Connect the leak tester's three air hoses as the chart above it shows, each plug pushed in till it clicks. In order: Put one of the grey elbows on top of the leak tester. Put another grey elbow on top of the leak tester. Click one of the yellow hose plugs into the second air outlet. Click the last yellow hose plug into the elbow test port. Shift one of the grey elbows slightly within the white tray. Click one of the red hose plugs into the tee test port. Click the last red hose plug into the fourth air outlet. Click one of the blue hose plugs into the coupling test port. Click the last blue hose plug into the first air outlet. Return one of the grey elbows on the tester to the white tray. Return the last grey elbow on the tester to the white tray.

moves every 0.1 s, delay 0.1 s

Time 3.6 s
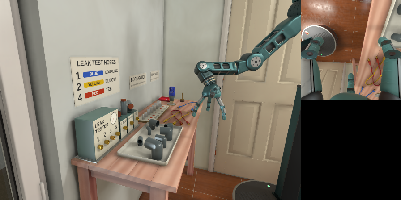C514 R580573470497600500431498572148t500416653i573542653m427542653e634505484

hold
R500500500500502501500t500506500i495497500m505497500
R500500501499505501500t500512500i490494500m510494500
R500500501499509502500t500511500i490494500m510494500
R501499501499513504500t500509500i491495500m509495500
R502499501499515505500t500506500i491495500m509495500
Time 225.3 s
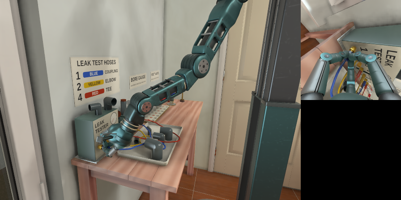C514 R458586405437562546498440580003t500487650i502501645m488507651e544508421

R487502506t499522486m525479478
R487501506t500520488i485491488m527485480
R487501506i484491488m527484479
Rt500521487i484491487
hold
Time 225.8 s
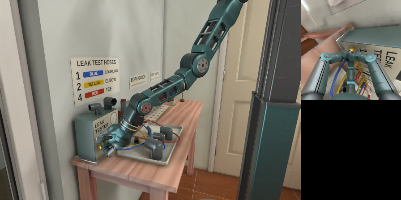C514 R456586406436562546498439579002t500487650i501500644m488507651e543507421

Rt500518490i487493491m525486482
Rt500514493i491495495m520488487
R489501505t500510496i496498499m516491491
R490501505t500506498i501500502m511494495
R495500503t500502499i506503504m505497497
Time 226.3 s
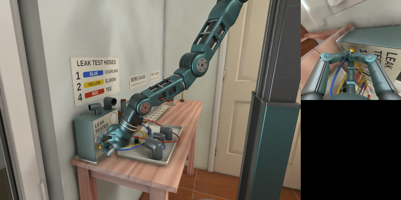C514 R456586406436562546498439579002t500487651i501500644m488507651e542507421

R499500501
R500500500t500504498i504502503m506496497
R501500500t500503499i499500500m504498498
R502500500t500501500i497499499m501499500
Rt500499500i498499498m499500500
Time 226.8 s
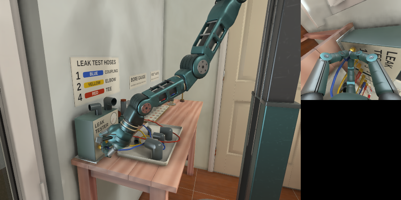C514 R457586406436561546499439579007t500485651i505503648m487508651e544508421

R501500500t500499500i500500499
R502500499t500498500i502501500m499501500
R503500499t500497500i503502500m498501500
R503499499t500493500i510506502m493504500
R503496498i513507504m493504501
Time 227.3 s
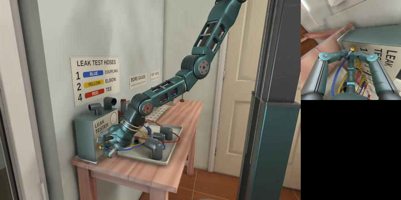C514 R458586405436561546499439579012t500482652i506503647m485509651e545509422

R502495498t500495501i512507505m495503501
Ri508505504
R500500500i505503502
hold
hold
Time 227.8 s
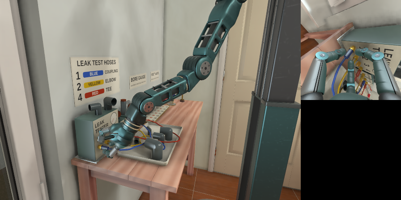C514 R458585405436561546499439579031t500476652i520512652m479512652e547510422

R502492498
R505483497t500497500i503502500m498501500
R507475497t500492500i508504500m493504500
R506468498500500499500t500487500i512507500m489507500
R503462503499501498500
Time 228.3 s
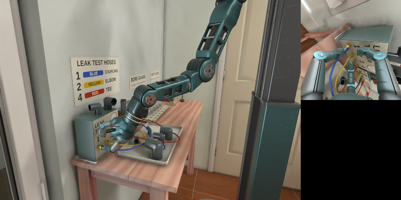C514 R460576403436562546498439580042t500470653i525515652m475515652e551512424

R499458508498502497500
R496455514498502495500
R494455518497503494500
R492457525496504492500
R491462531494505490500
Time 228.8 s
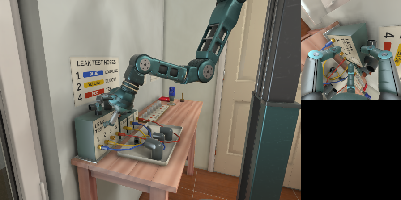C514 R460553410443569544496444583059t500462653i533519652m467519652e551513427

R491469536493505488500
R491476540492505487500
R490479542491506487500
R490482541490506488500
R492487537490505489500
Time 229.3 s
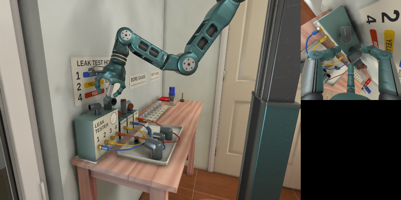C514 R455538430464586536493459591060t500462653i533519652m467519652e537507434

R494494532492504491500
R496505519496503495500
R498512507498501498500
R500509500
hold
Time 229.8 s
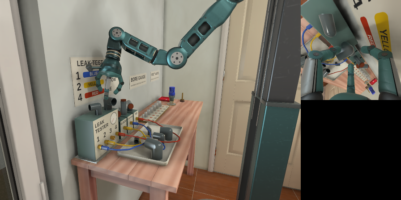C514 R453539441476593528493469595060t500462653i533519652m467519652e528501442

R501501500
hold
hold
hold
R499507500
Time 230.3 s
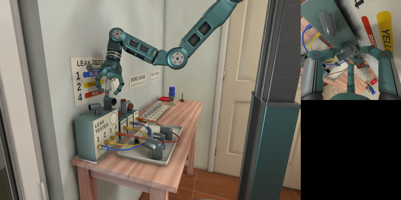C514 R453540441476593528493469595060t500462653i533519652m467519652e529501442

R498515501
R498519502500501500500
R498518502
R499516502
R499514502
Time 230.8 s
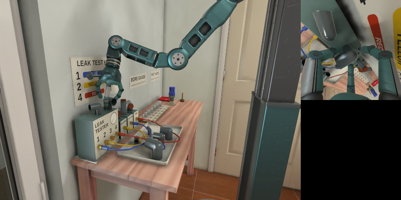C514 R452548442476593529494469595060t500462653i533519652m467519652e529502443

R499508501
hold
R500500500
Rt500503500i498499500m502499500
Rt500509500i493496500m507496500
Rt500512500i490494500m510494500
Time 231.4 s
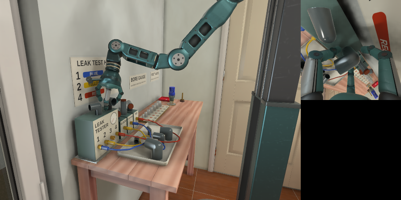C514 R452551443476593529494469595057t500464653i532519652m468518652e530502443

Rt500505500i490494500m509495500
Rt500505500i496498500m504498500
Rt500502500
Rt500511496i488493495m512493495
Rt500519492i477487488m523487488
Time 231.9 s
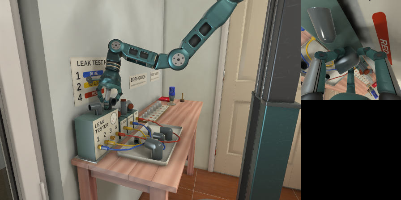C514 R452551443476593529494469595039t500473653i524514653m476514653e530502443

Rt500520490i476486486m526485485
Rt500518492i479488489m523487488
Rt500517492i481489490m521488489
hold
Rt500517493
R500498500t500515494i484491493m519489491
R500492499t500512495i487493495m515491493
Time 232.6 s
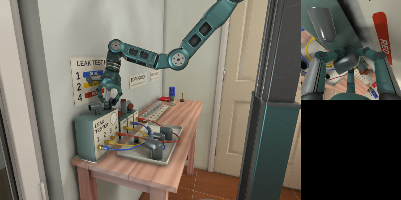C514 R452551443476593529494469595034t500474652i521512651m477513652e530502443

R501484499i487493495
R505474501i487493494
R511470504500499500500t500513495i486493494m516491493
R523488515500497500500t500515494i484491492m518489491
R534511526501496500500t500517493i481490491m521488490
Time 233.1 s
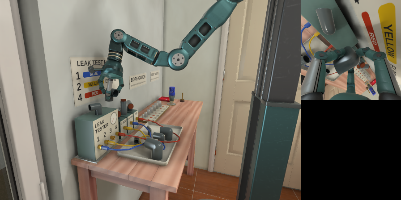C514 R455540444475593528493469595035t500474652i522513651m477513652e530502443

R539524531501496499500t500517492i481490490m521488489
R539526531500496499500
R538527530500496500500i481490491
R538527530500496500500t500518492i480490490m522487488
R538527530500496499500i479489490m523487488
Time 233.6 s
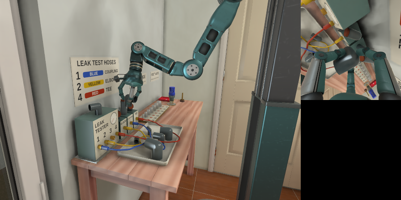C514 R476553460473593526485469594034t500474652i521512651m477513652e548513449

R537526530501496499500i479489489m523487487
R538526531501496500500t500519492i479489490
R538526530500496500500i480489490
R536525529500496500500
R533525527501496500500
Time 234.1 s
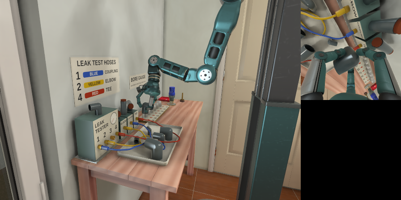C514 R497568477471593524478469593034t500475652i521512651m477513652e566519451

R529524522501497499500
R524522518500498499500
R518517514500498500500i480490490m523487488
R513513510i480490490
R507507505i480490490
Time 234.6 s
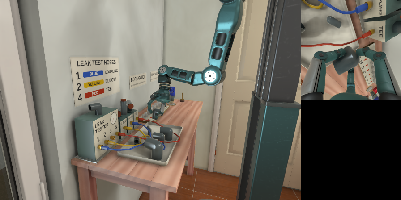C514 R510579488470593522473469591034t500475652i521512651m477513652e574520450

R502502502501500499500i480490490
Rt500518492i480490490
Ri480490490
R500500500i480490490
R500506500499499498500t500519492i480490490
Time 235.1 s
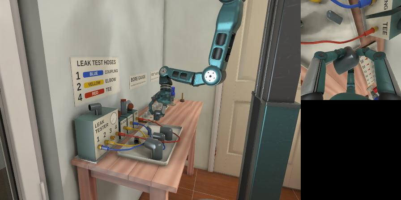C514 R511580489470593523473469591034t500474652i521512651m477513652e575520450

R499514500499499497500i480490490
R498520500499499497500i480490490
R499521500499500497500i480490490
R500518500i480490490
R500513500i480490490
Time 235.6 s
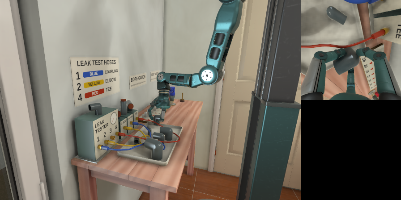C514 R511589489475595521470472591034t500475652i521512651m477513652e571519452

R500509500i480491491
R500506500i480491491
R500503500i480491490
Ri480491490m522487488
Ri480491490
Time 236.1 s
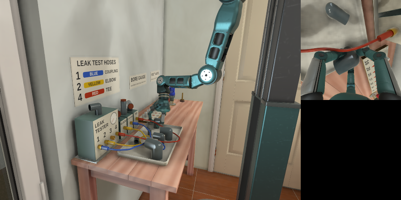C514 R511593489475594521470472591034t500475652i521512651m477513652e571519453

Ri480491491
Rt500514494i485493493m517490492
Rt500505498i495498498m506496498
Rt500499500i501500500m499500500
Rt500499500
R500500500t500499500i501501500m499501500
Rt500498500i502501500m499501500
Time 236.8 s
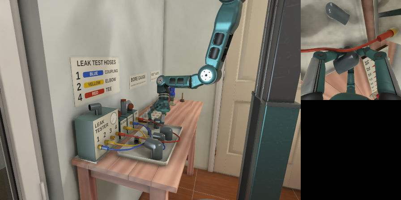C514 R511593489475594521470472591039t500472652i523513652m475514652e571519453

Rt500494500i505503500m495503500
Rt500491500i508504501m493504500
Rt500493500
hold
Ri502501500
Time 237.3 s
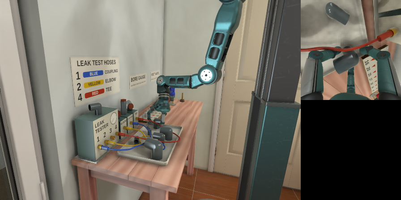C514 R511593489475594521470472591055t500463652i530518652m469518652e571519453

hold
hold
R501491499
R501482498
R500473496
R496468491500501500500t500502500i498499500m502499500
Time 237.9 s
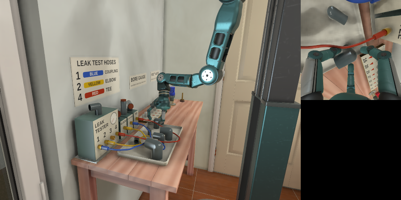C514 R511588488475594521470472591057t500463652i532518652m468519652e572519452

R486470483499503500500t500503499i496498499m504498499
R475474475499505500500t500511497i486492496m514492496
R468476470499506501500t500501500i498499500m502499500
R466477468499506501500t500507498i491495497m509495497
R466477468499506501500t500496502i506503502m494503502
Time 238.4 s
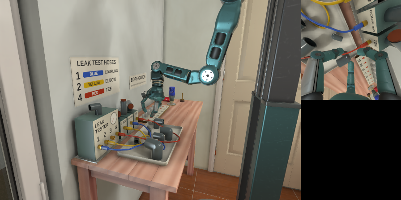C514 R500573476476595522478473594042t500469651i524514651m475514651e569519450

R467477467498506501500
R468477468498506501500
R467477468499507501500
R467477468499507501500
R467477467498506501500
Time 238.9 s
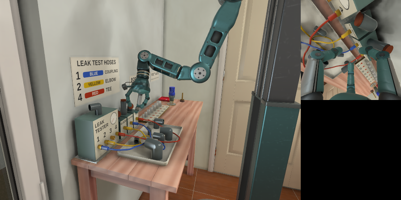C514 R482560458478595524490474596050t500466653i529517652m471517652e557517449

R467477468498506501500
R467477468499506501500
R468476468499506501500
R468476467499506501500
R467477467499506501500
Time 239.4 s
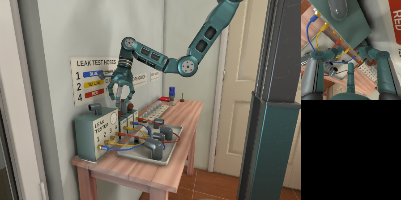C514 R464547440479595524502476597051t500466653i529517652m471517652e540509444

R467478468499506501500
R470482470498506501500
R475489474498505501500
R484501485499503501500
R493511494
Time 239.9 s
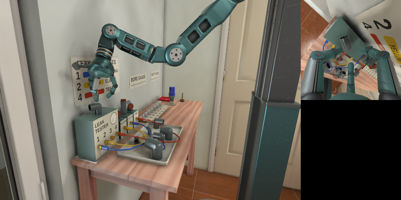C514 R448538424481595524512478597051t500466653i529517652m471517652e525498436

R499510499500500500500
hold
hold
R500508501
R499515502
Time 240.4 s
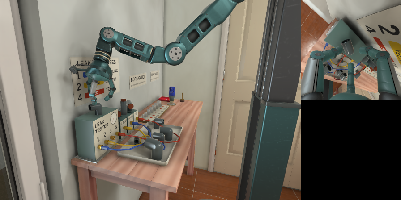C514 R447542423481595525513478597051t500466653i529517652m471517652e524497435

R499518502
R498518502
R499517502
R500514501
R500508501
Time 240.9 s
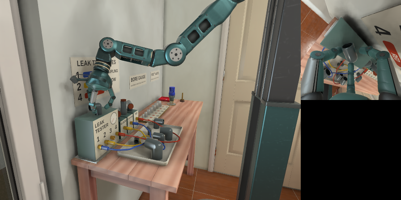C514 R447551424482595525513478597051t500466653i529517652m471517652e525497435

hold
hold
Rt500503500i498499500m502499500
R500500500t500509500i493496500m507496500
Rt500512500i490494500m510494500
Rt500505500i496498500m504497500
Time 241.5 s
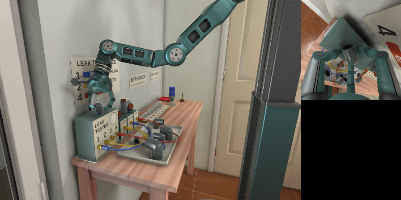C514 R446553424481595524513478597041t500472653i525514652m475515652e525498436

Rt500508497i490494496m510494496
Rt500503500i498499500m502499500
Rt500504499i496498499m504498499
Rt500514494i483490492m516490492
Rt500523487i471483481m528484481
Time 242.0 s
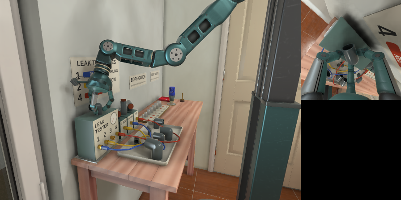C514 R446553424481595524513478597029t500478652i520512652m480511652e525498436

Rt500523488m528484482
Rt500520490i474485484m525485484
Ri475486484
Rt500519490m524486485
R500499500
R500493499
R502486500
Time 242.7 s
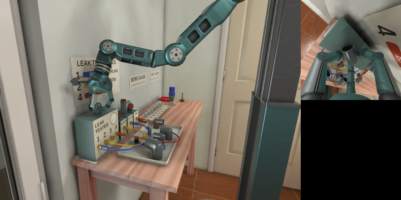C514 R446552424481595524513478597025t500480651i518511651m482511651e525498436

R510484503
R520488509
R532499516500499500500
R541511523
R544518526
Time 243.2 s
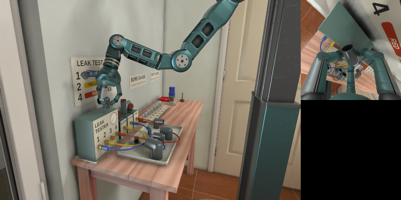C514 R457548429481595524512478597025t500480651i518511651m482511651e532504438

R544519526
R544519525500499500500
R543518525
R544518525
R544518525501499499500
